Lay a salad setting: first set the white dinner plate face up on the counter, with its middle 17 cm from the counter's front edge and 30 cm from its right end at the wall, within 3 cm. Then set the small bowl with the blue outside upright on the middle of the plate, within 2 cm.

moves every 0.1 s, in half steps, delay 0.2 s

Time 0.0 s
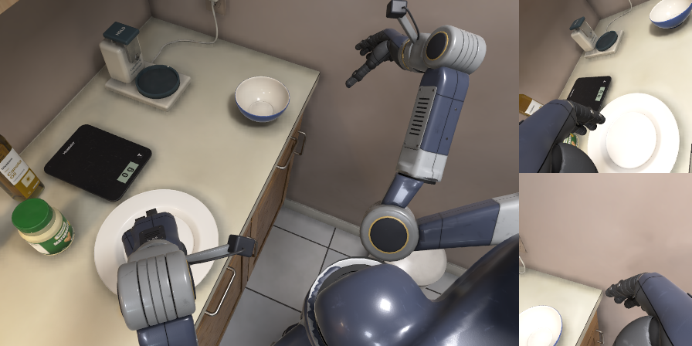C557 R556635406443580518535504594096t515488623i521606624m504606625r487607622l472604602e560645316 L470648304500600500537500407096t515512623i521394624m504394625r487393622l472396602e481657233

R503498498 L503498498
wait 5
R504500500
R506498499
hold
R503498498
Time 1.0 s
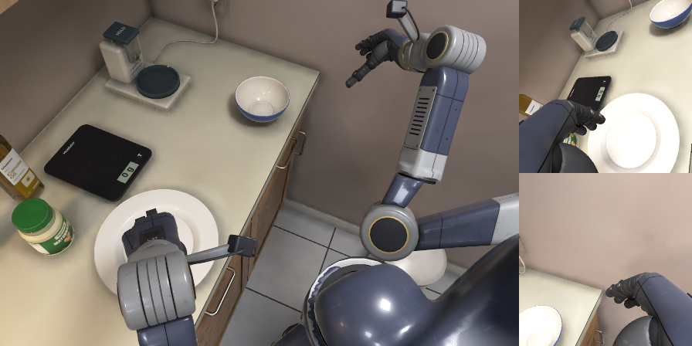C557 R556635406443580518534504594096t515488623i521606624m504606625r487607622l472604602e560645317 L470648304500600500537500407096t515512623i521394624m504394625r487393622l472396602e481657233

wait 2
R500502500502500499500 L497502499501496502500
R498506501504498500500t500501500i500499500m500499500r500499500 L491508496500492504500t500499500i500501500m500501500r500501500e510500489
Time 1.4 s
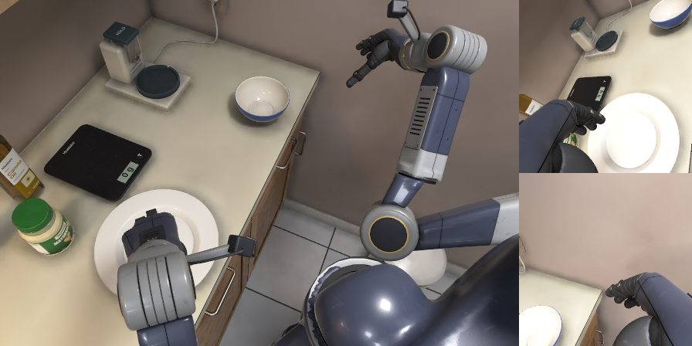C557 R556635406443580518535504594096t515488623i521606624m504606625r487607622l472604602e560645316 L470648304500600500537500407096t515512623i521394624m504394625r487393622l472396602e481657233

R493512504510496496500t500509501i500491501m500491500r500491500l500493504 L480518491500484507500t500491501i500509501m500509500r500509500l500507504e523496472
R489518509514494496500t500511501i500487501m500488500r500488500l500491505 L468526487499474510500t500489501i500513501m500512500r500512500l500509505e532498464
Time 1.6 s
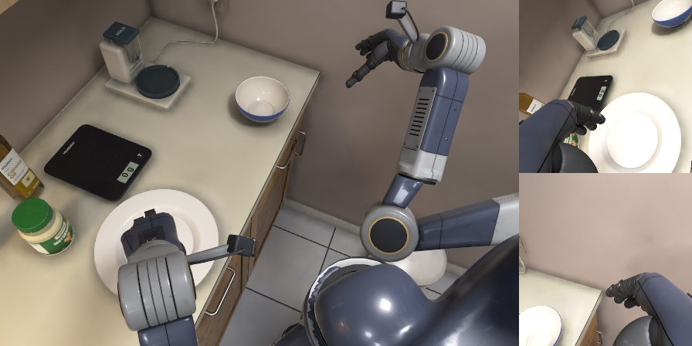C557 R556635406444581518534503594096t515488623i521606624m504606625r487607622l472604602e560645316 L469648305500600500538500408096t515512623i521394624m504394625r487393622l472396602e482657233

R483522511517492494500t500515501i500486501m500488500r500488500l501491504 L466534483498468513500t500485501i500514501m500512500r500512500l500509504e536514475
R481524512519492493500t500513500i500488500m500488500r500488500l501490504 L470538481498468515500t500487500i500512500m500512500r500512500l501510504
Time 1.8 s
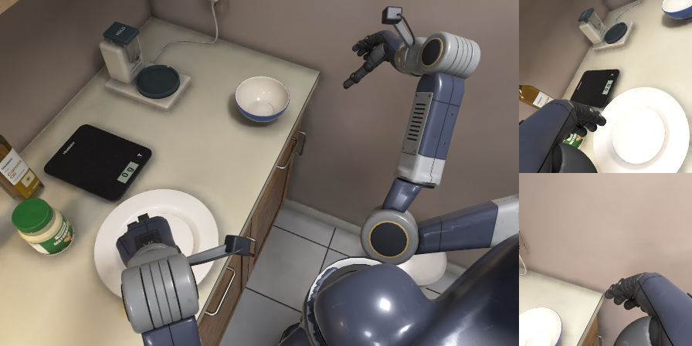C557 R554638407445581521532497595087t515495624i521597625m504599625r488599622l472599605e562650315 L464652303496600499548501412087t515505624i521403625m504401625r488401622l472401605e486657228

R480526510519492493500t500513500i500489500m500488500r500488500l500492503 L474538481499468517500t500487500i500512500m500512500r500512500l501508503
R482526509517492494500t500513500i500489500m500488500r500488500l500487502 L481536481499470517500t500487500i500511500m500512500r500512500l500513502
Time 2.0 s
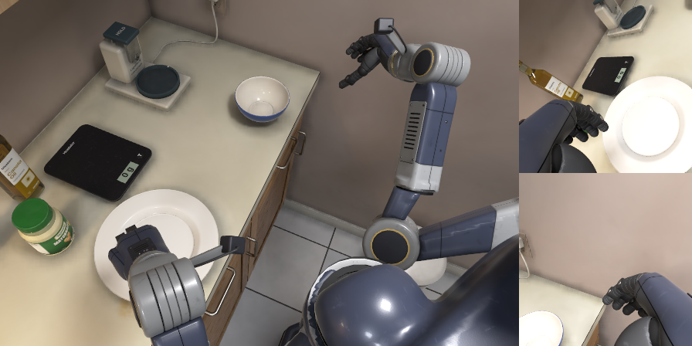C557 R553640408446581524529491595075t515502624i521591626m504594625r488594622l472595607e563652314 L461655302492600498556503417076t515498624i521409626m504406625r488406622l472405607e488658227

R481524507516492492500t500513500i500488500m500488500r500488500l500487500 L488534481498474520500t500487500i500512500m500512500r500512500l500513501
R483524506518492491500t500510500i500488500m500488500r500488500l500490499 L494530483498476520500t500490500i500512500m500512500r500512500
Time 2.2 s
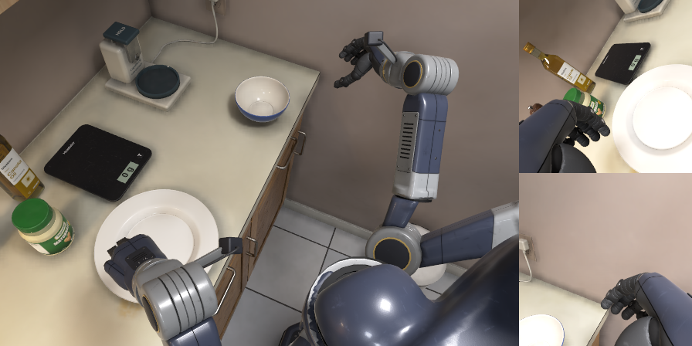C557 R550643410448580529525482595057t515511624i521582626m504584625r488584622l472587610e568659312 L458661299485599496567507426057t515489624i521418626m504416625r488416622l473413610e495664226

R482524504519490493500t500508500i500494500m500493500r500495500l500492499 L499528484499480517500t500491500i500513500m500512500r500512500l500509499
R482524504517490494500t500502500i500496500m500495500r500495500l500495500 L502526487499482517500t500491500i500506500m500512500r500511500l500509499
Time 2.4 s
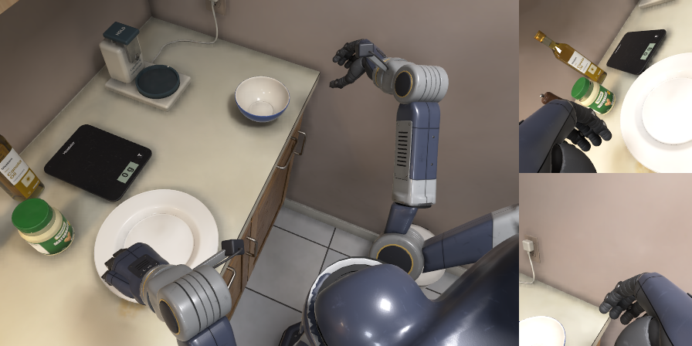C557 R548645411449580532522477595045t515517624i521576626m504578625r488578622l473579609e569661311 L457663298479598494571511431045t515483624i521424626m504422625r488421622l473421610e498666226

R482524504516490492500t500502500m500497500r500497500 L504522488499484517500t500492500i500506500m500505500r500505500l500509500
R483524503516490492500t500502499i500496499 L505518490501486516500t500497500m500504500r500504500l500505500
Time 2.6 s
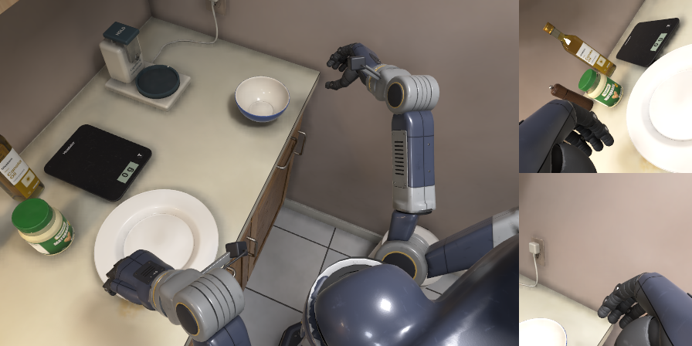C557 R545649412450579536517468593035t515522624i521572626m504573625r488574622l473574609e574668310 L456667296473596491576516437030t515477625i521432626m504431625r488431622l473427609e508673228

R482524502516490492500t501509498i500494499m500497499 L506516491501490513500i500502500m500501500
R484524501518490491500t500502500i500498500m500499500 L508514495500492512500t500495499i500504499m500503499
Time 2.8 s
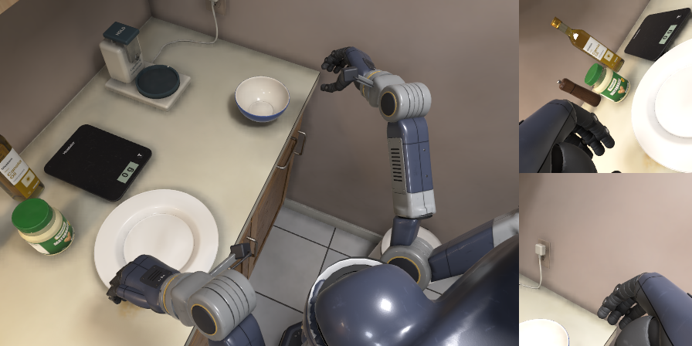C557 R543651413451579538513463592034t515522624i521571626m504571625r488572622l473573609e576669309 L456669295469594490578520441024t515473625i521434626m504433625r488433622l472431609e511675228

R484524501518488491500t500499501i500502501 L507510496499492510500t500500499i500500499m500501500
R484524501517488494500 L508508497501494509500t500499500e536506501
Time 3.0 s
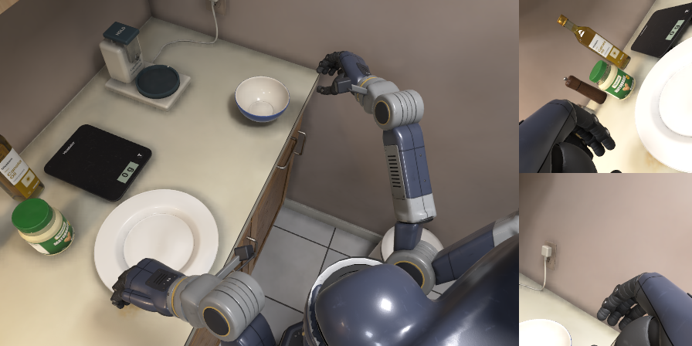C557 R541654413452578541509457590027t516526623i521567625m504570625r488571622l473573609e580673309 L456671294465593489579524444023t515473624i521435626m504434625r488434622l473432609e519677229

R485524502517490494500i500502500 L508510497501496509500i500498500
R484524501516490492500 L508510497501496509500
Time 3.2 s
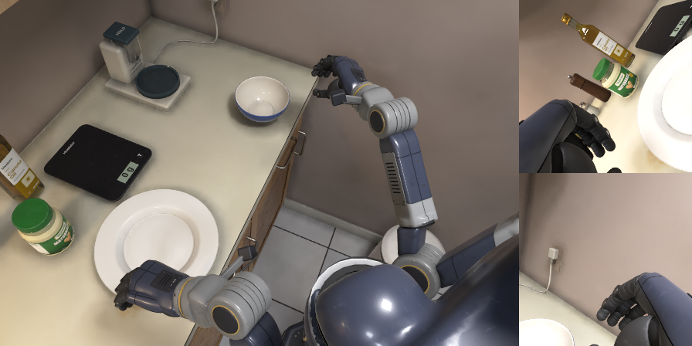C557 R539657413453576545502450586030t515524624i521569626m504570625r488571622l473573609e585678308 L457672294461591488580527446021t515471624i521436625m504435625r488434622l473432609e525678229

R486524500516488492500 L511508498501494509500
R488524500516488492500 L511510498501494509500
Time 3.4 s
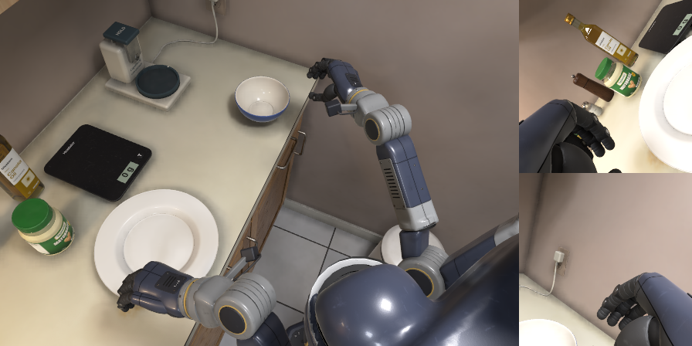C557 R537659414453575548498445584031t515524625i521570626m504570625r488571622l473573609e587679308 L457673294458590488580529447021t515472624i521435625m504435625r488434622l473432609e527678229

R488524500516488492500 L512512500502494511500
R487524498516488492500 L515514502503496512500
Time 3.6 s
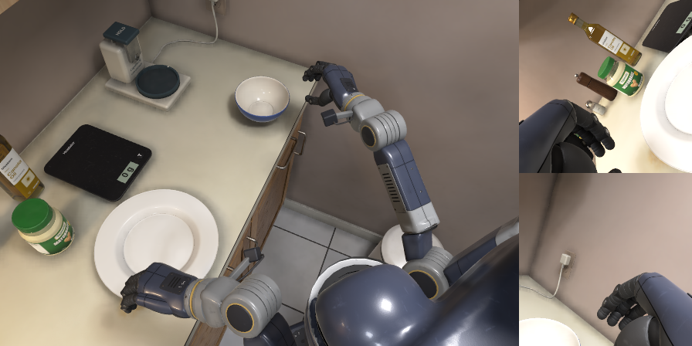C557 R535663414454573550491440579031t515524625i521570625m504570625r488571622l473573609e593682309 L458674294455588487580533449021t515471624i521435625m504435625r488435622l473432609e531676225

R487524498515488493500 L517514504504496514500
R490522499515488493500 L517514504504496514500
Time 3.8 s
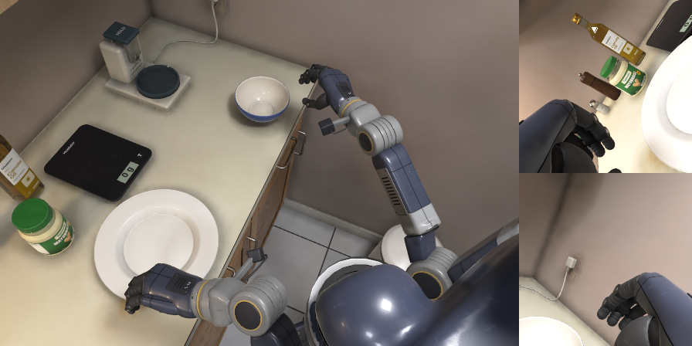C557 R534665414454572552487436576031t515524625i521570625m504570625r488571622l473573609e594683309 L459675294452587487579536451021t515471624i521435625m504435625r488435622l473432609e533675224

R490524499516488492500 L518512506503496512500
R490524499516488492500 L519512507505496511500
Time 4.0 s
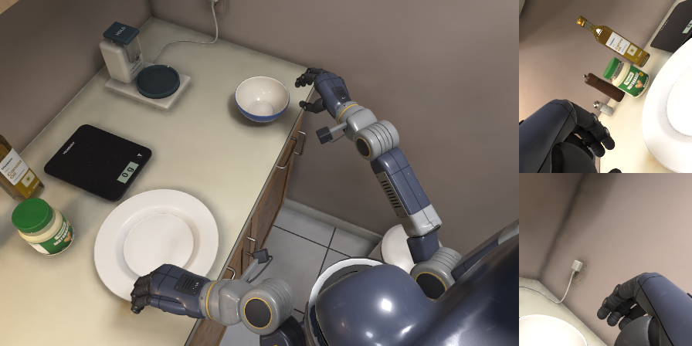C557 R532668414453570554480432570031t515524625i521570625m504570625r488571622l473573609e599685310 L461677295447584488578542453021t515471624i521435625m504435625r488435622l473432609e536670219

R492524498516488492500 L520512509506498513500
R492522498515486493500 L521512511506498513500
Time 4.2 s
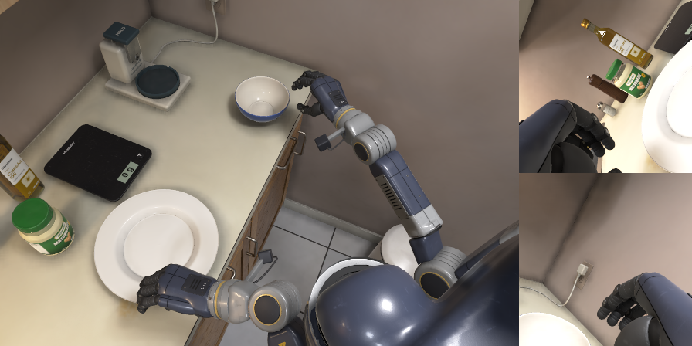C557 R530671414453568557475428565031t515524625i521570625m504570625r488571622l473573609e602687310 L462678296444582488576546455021t515471624i521435625m504435625r488435622l473432609e538669218

R492520498515486493500 L525512513506498513500
R494520499515488493500 L527512516508500514500
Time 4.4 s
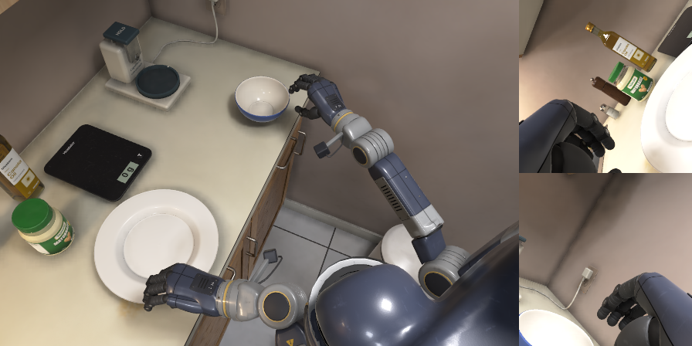C557 R529673414452566558470425559031t515524625i521570625m504570625r488571622l473573609e606688312 L464680297440579489574551457021t515471624i521435625m504435625r488435622l473432609e539668217

R494518499515490493500 L530512522509500515500
R496518498513490494500 L535514526511500514500
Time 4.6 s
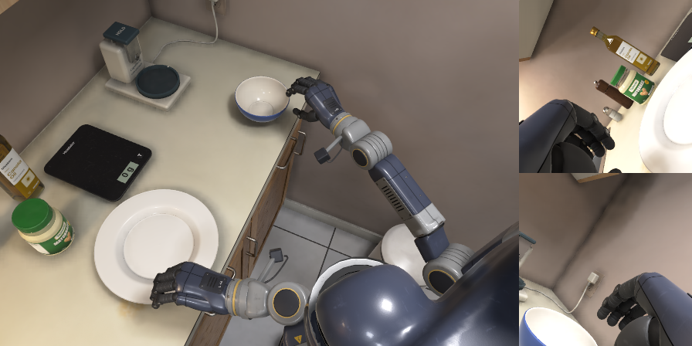C557 R528675414451564559465423553031t515524625i521570625m504570625r488571622l473573609e608689313 L467681299436576492572556458021t515471624i521435625m504435625r488435622l473432609e539667216

R496514498510490496500 L543514532514502515500
R499512498510492496500 L553512540517504516500
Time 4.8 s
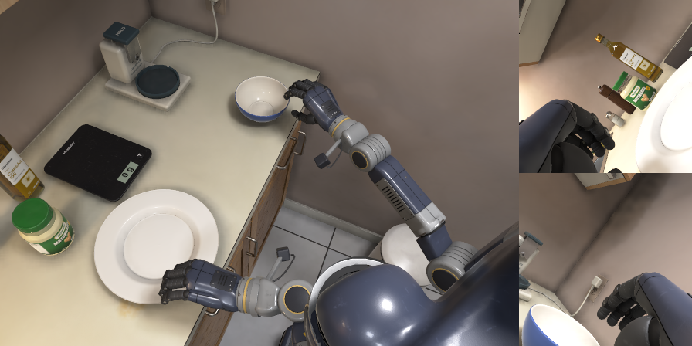C557 R527677414450562561462422549031t515524625i521570625m504570625r488571622l473573609e610689314 L469682301432573494569560460021t515471624i521435625m504435625r488435622l473432609e538667216

R500508500510494496500 L566510549522506517500
R499510498508494497500 L578508558528506515500
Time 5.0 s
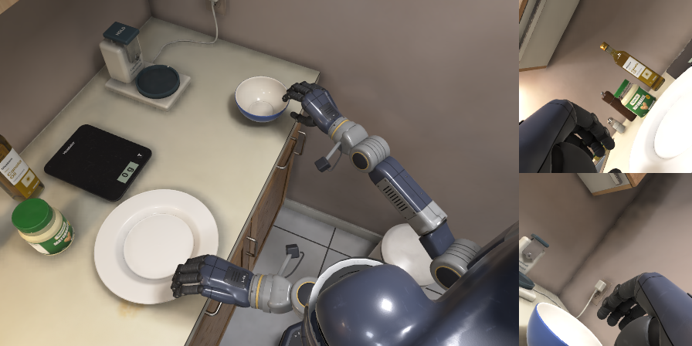C557 R527679414449561561459421545031t515524625i521570625m504570625r488571622l473573609e612690316 L474684305428570498565566463021t515471624i521435625m504435625r488435622l473432609e537668217

R499508498505494497500 L581504555529506513500
R502506499503496498500 L574500548525506510500
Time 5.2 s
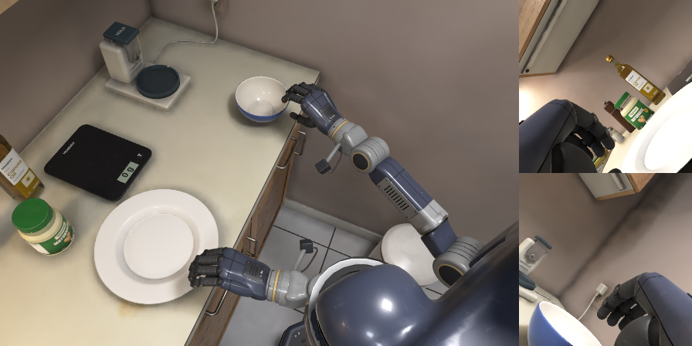C557 R526680415448559562457420541031t515524625i521570625m504570625r488571622l473573609e615690318 L484685313423564509559575470021t515471624i521435625m504435625r488435622l473432609e534673222

R502504499504496500500 L555498532518504506500
L531498516509502504500
